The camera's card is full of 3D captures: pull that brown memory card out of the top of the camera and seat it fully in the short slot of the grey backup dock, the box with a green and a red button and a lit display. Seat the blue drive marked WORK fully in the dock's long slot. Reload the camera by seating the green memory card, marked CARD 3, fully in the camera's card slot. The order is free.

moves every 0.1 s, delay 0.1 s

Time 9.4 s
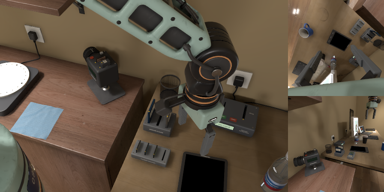C548 R525632340500600500456500590080e447519336

hold
R500501500
R500504500e500505500
R500510500e500510500
R499516500e500517500
R499521500e500522500
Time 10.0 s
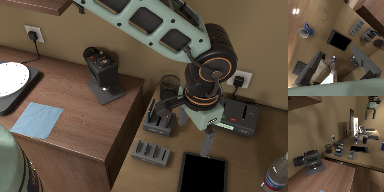C548 R526633340500600500456500590080e447521336

R499526500e500526500
R500531500e502529500
R500533500e502529500
R500530500e502528500
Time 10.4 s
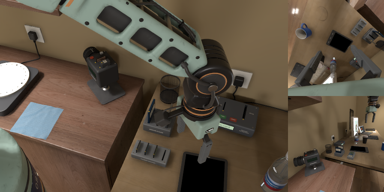C548 R525643340500600500456500590080e447531336

R500527500e501527500
R500526500e500526500
R500525499e499526500
R500526499e499526500
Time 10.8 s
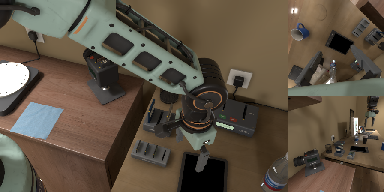C548 R525652340500600500456500590080e448538336

R499526500e500527500
R499526500e500527500
R500527500e500527500
R500526500e500527500
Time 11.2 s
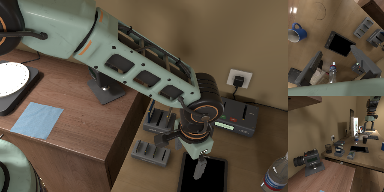C548 R525662340500600500456500590080e447550336

R500526500e500527500
R500527500e500527500
R499525500e499526500
R499525499e499526500
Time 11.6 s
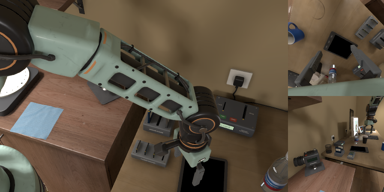C548 R526670340500600500456500590080e448556336

R500525500e499526500
R500527501e500527500
R500527501e500527500
R499526501e500527500
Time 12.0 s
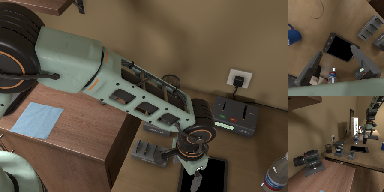C548 R526680340500600500456500590080e447568336

R499527500e500527500
R499526499e500527500
R500525499e499526500
R500521499e498525500
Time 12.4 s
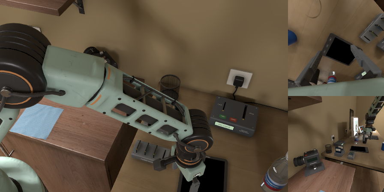C548 R525689340500600500456500590080e447577336

R500516500e497521500
R500510500e498514500
hold
hold
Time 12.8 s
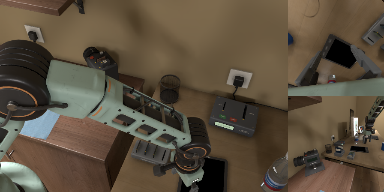C548 R525694340500600500456500590080e447582336

hold
R493500509503504502460
R485500521508508504460
R474498539514516508460
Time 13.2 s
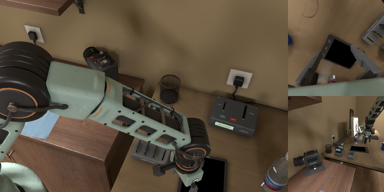C548 R525694341499600502458498591080e447582336

R466497554519522511500
R460496566522527515500
R458495574524530518460
R459494576525533520477
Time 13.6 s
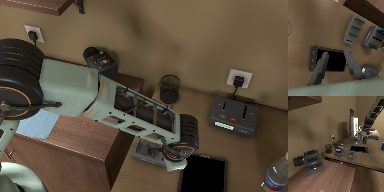C548 R513694359490597524484475595040e444580335

R463493575525534522500
R468493572524534523500
R474493569523534524500
R480494565522534524500
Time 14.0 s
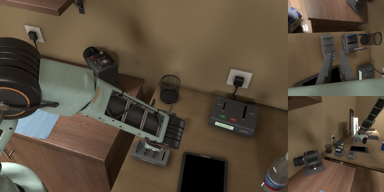C548 R501692384483582555529451582017e443580335

R486493561521534525500
R492494556520534526500
R498494551520535526500
R503495546519535526500
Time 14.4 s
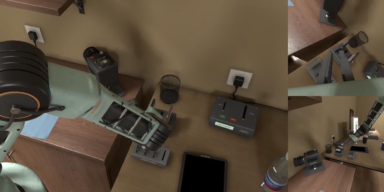C548 R496690405488562578571450550017e445581335

R507495540519535526500
R511497534518535527500
R517499529518535526500
R519504522516533525500
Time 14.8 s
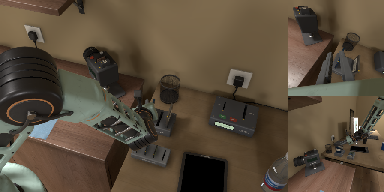C548 R498688418506542590595470507017e449584335

R520508516515530522500
R517514509511524517500
R512518505508517512500
R506514502
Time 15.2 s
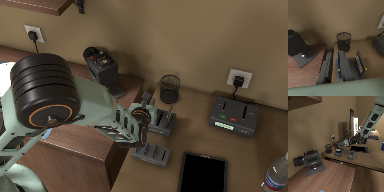C548 R505691424527532591596496472017e455589336

R502508501
R500502500
R499500500500501500500
hold
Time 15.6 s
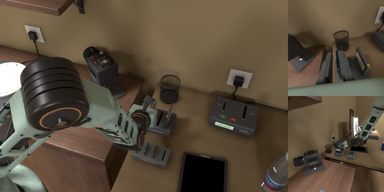C548 R506694424531531590595500467017e458592337

hold
hold
R500505500
R499510500
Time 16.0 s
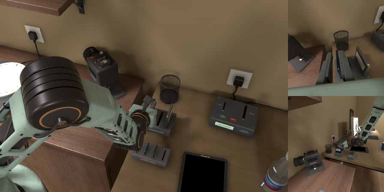C548 R506694424532531590594500467017e458592337

R499517500
R499521499
R500522499
R500522499
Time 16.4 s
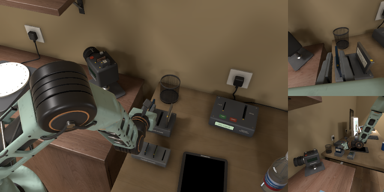C548 R506701424531531590594500467017e463596338

R500518500
R499514500
hold
hold
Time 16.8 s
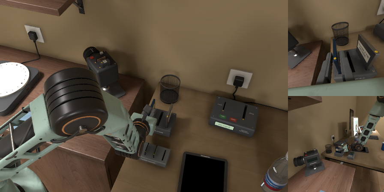C548 R506706424532531590594500467017e466601339

R500500500
R500500500500500500483
hold
hold
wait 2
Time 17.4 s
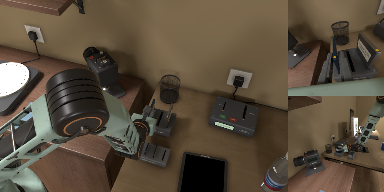C548 R506706424532531590594500467007e466601340

hold
hold
hold
R500491500
R500482500
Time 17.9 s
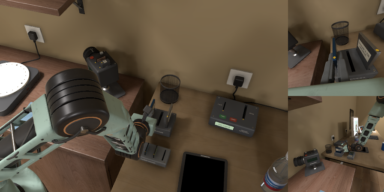C548 R506706424532531590594500467006e466600340

R500473500
R499468500
R500458500
R501447500
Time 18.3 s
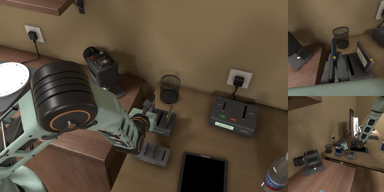C548 R506698424532531590594500467006e461595338

R506438501502499500500
R515436503504498500500
R536451507506497501500
R557470510509496501500
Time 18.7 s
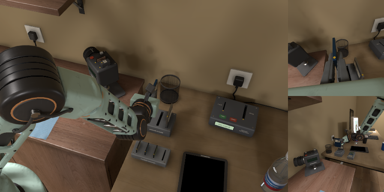C548 R509678425530529591595501468006e449584335

R572487511509496501500
R577495509507496501500
R577497506504497500500
R578499504
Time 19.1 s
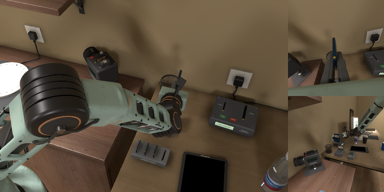C548 R532673428525521594596505473006e459592334

R580502502499500500500
R580503501497501500500
R581506499495503499500
R580509498495505499500
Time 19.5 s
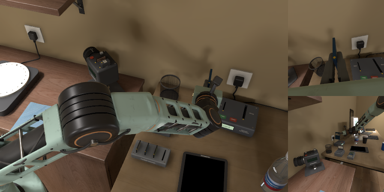C548 R559673429524523594596505474006e471607337

R578515496495507499500
R574520495495508499500
R563530495495507499500
R551538496496506498500
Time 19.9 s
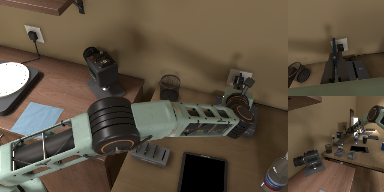C548 R587680428531529590594502467006e483632346

R535539497497505499500
R522533499499504499500
R511521500
R504511500
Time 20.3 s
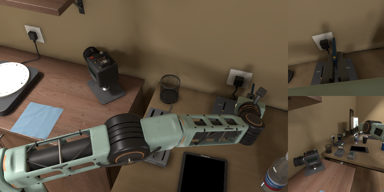C548 R597691427536531588593500462006e487650350

hold
hold
hold
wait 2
Re502502493
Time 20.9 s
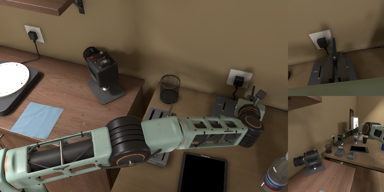C548 R597692427536531588593500462006e487650350

Re504504489
Re504505485
hold
Re503505488
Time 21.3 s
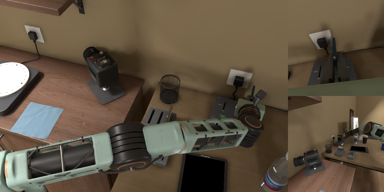C548 R597692427536531588593500462006e488651347

Re502505488
Re503507487
Re503508488
hold
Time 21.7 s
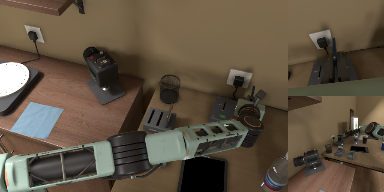C548 R597692427536531588593500462006e489653343

hold
hold
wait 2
R500500499
R499503499
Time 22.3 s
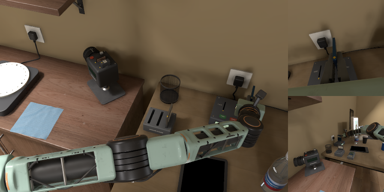C548 R597692427536531588593500462006e489655341

R499505499499500500500
R499506499
R499506499
R499505500
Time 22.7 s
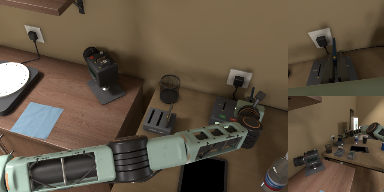C548 R597694427536532588593500462006e489655341

R500505500
R500504500
R500505500
R500506500
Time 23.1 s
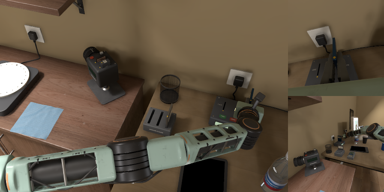C548 R597695427536531588593500462006e489656341

R500499500
hold
hold
hold
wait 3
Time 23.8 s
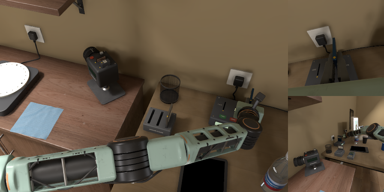C548 R597695427536532588593500462006e489656341

R499497500
hold
R499498500
R500501500
R500503500
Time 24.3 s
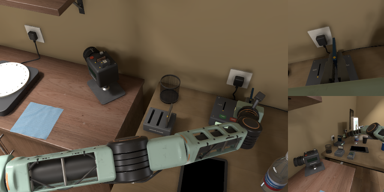C548 R597695427536532588593500462006e489655341

R500504500
R500505500
R500506500
R500506500
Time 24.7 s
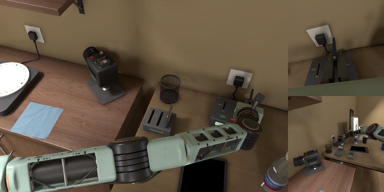C548 R597697427536532588593500462006e489656341

R499506500
R499506500
R500507499
R500507499
